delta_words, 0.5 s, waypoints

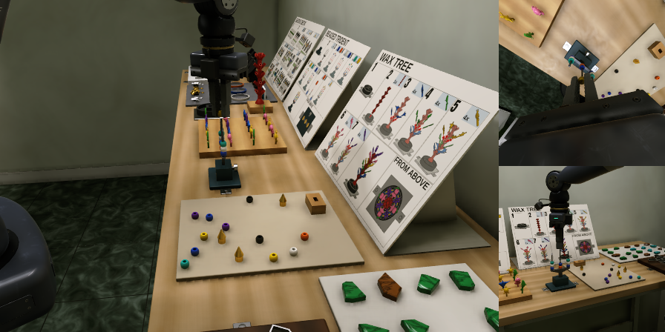R -64 254 818, 0 100 0, 89 0 -46, 12. Base. Camera 420, 0 43 90, 100 1 0

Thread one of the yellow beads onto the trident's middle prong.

R right 1 down 19 near 1 close 12 B500500500
